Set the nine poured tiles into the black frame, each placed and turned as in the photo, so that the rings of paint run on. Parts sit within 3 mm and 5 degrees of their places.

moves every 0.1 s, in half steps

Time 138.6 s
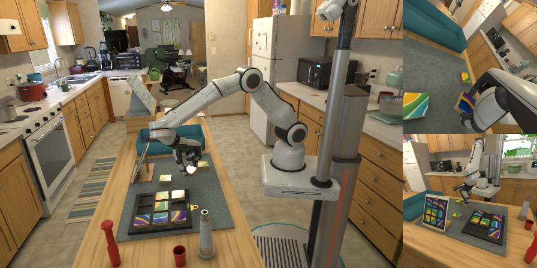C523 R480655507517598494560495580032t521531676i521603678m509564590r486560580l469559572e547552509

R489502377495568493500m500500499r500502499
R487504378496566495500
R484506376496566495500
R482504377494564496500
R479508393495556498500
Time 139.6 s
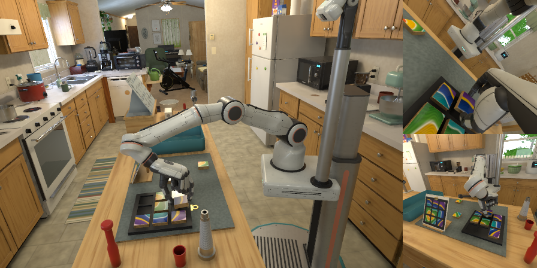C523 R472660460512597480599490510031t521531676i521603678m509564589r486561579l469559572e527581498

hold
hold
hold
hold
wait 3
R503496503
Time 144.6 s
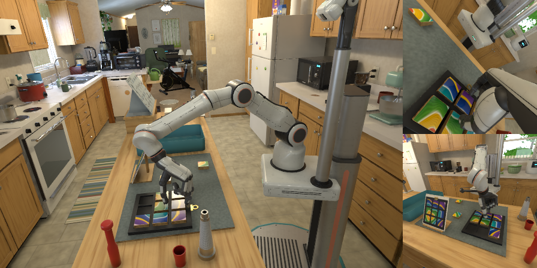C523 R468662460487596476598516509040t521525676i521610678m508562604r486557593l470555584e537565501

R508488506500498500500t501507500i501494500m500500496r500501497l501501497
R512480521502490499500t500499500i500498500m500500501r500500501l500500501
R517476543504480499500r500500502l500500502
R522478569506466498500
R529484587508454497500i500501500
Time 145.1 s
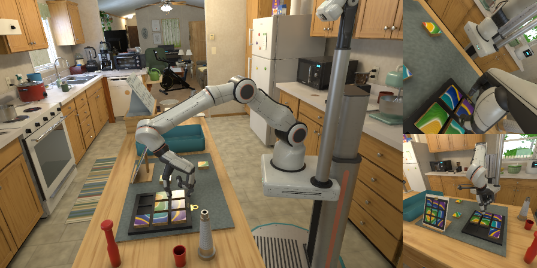C523 R471658469491597476596515524037t521526676i521607678m509561605r486557594l470555585e540560503

R533488601509448497500
R535490606512446498500
R536492608514446497500
R538494608515446499500
R538498608513444502500
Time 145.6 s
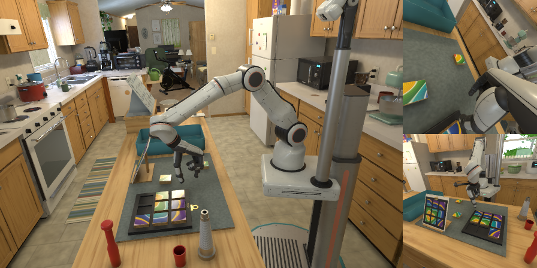C523 R481656497502598483572511568038t521526676i522608678m509562605r486557594l470555585e551549509

R540498607513444502500
R540500607513444502500
R539504605514446504500
R538506603513448506500
R537506599511448507500
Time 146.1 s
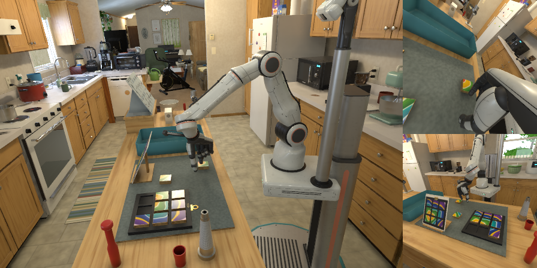C523 R491657525504600493529505596038t521526676i522608678m509562605r486557594l470555585e569538517

R534508590509454507500
R532508578508460506500
R524506557506470504500
R518504538506480504500
R509502520
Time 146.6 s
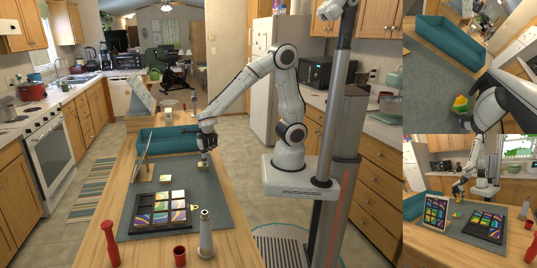C523 R498659543500600499495501600038t521526676i522608678m509562605r486557594l470555585e585532523

R503500509503496501500
R501500504
hold
hold
hold
hold
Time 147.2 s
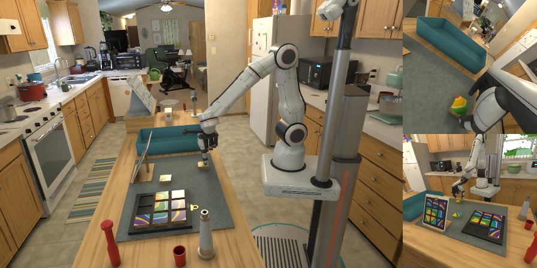C523 R498659545500600500494500600038t521526676i522608678m509562605r486557594l470555585e586532523

R496514499
R491528499
R493532498
R497526499
R500518500
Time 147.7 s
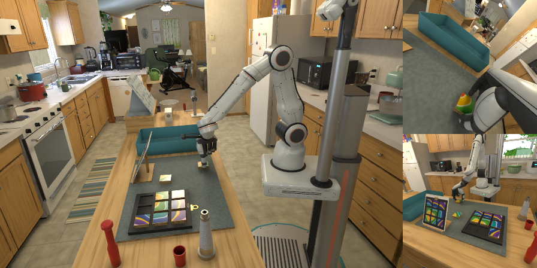C523 R496666544500600500494500600038t521526676i522608678m509562605r486557594l470555585e580534522

R503510501
hold
hold
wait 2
R500500500t500505500i500496500
hold
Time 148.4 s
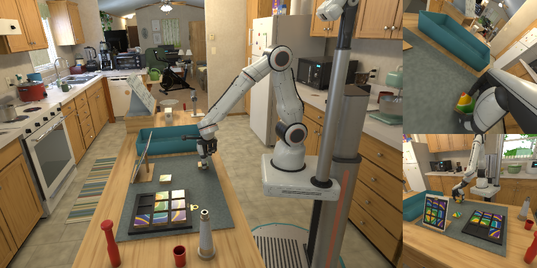C523 R496667544500600500494500600037t521527676i522607678m509562605r486557594l470555585e579534522

R503500501t500505500i500496500
R503496501t500499500i500501500
R503484501t500503500i500497500m500500499r500500499l500500499
R500468500t501507499i501492499m500500496r500500496l501501497
R494456494500492500500t501511498i501489498m500499495l501501496
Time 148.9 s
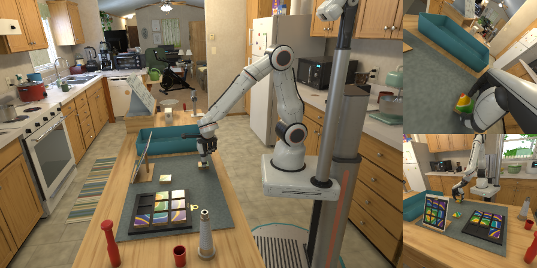C523 R496664544500600500494500600028t521532676i522602678m509562604r486557593l470556583e582533522

R486456486500480500500t501510498i501490498m500500495r500500496l501501496
R475464471499460498500t500496501i499504501m500501504r500500503l500499503
R468476464499454498500t499498501i499502501m500501504r500500503l500499503
R482490479500472500500t499494502i498505502r500500503
Rm500500502r500500501l500500501
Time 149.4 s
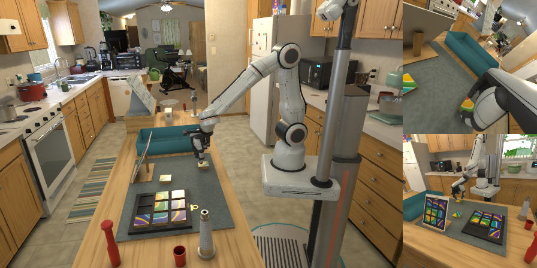C523 R490656538501600500466500594024t522535676i522599678m509562604r486557593l470555584e589532523

R503500501
R503498503500502500500t500497500i500501500
R509500507500508500500t500492500i500506500
R516502516500516500500
R528506526501528502500
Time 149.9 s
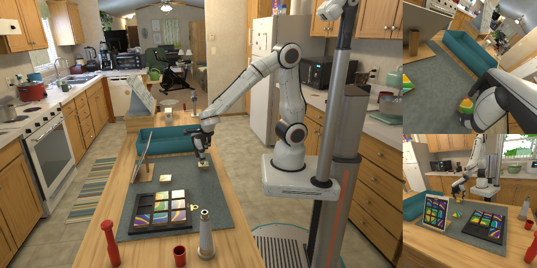C523 R492656539501600500471500596036t521527677i521606679m509562606r486557594l469555584e589532523

R535510532501536502500
R531512527500530500500
R519508517500518500500
R510504509500510500500
hold
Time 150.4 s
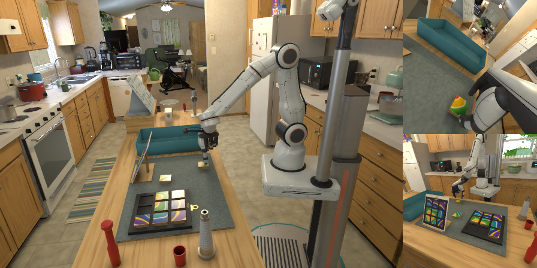C523 R498658545500600500493500600038t521526677i521607679m509562606r486557594l469555584e587532523

hold
hold
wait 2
R500500500
hold
hold
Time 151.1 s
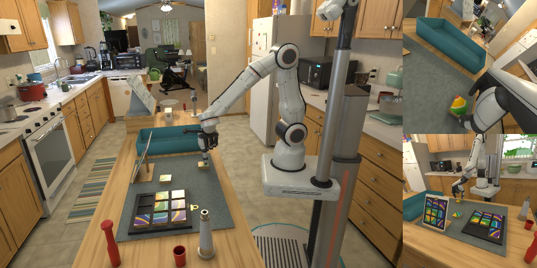C523 R498659545500600500494500600038t521526677i521607679m509562606r486557594l469555584e587532523

R501502502
R496518499
R490536495
R490538495
R496530499
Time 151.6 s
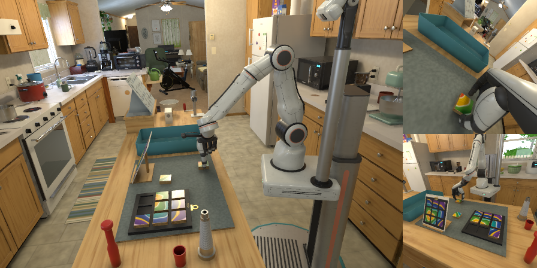C523 R496665544500600500494500600038t521525677i521607679m509562606r486557594l469555584e581533522

R501518502
R503510501
hold
hold
hold
R503498501t500507500i500493500
